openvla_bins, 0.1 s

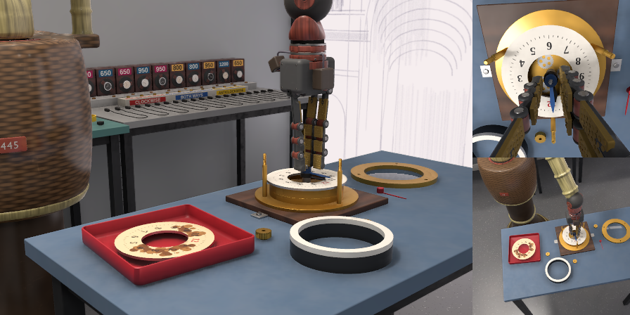R 127 1 1067, 2 97 23, 77 -16 62, 23. Camera 334, -1 -97 -23

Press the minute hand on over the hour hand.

128 129 128 128 128 128 0
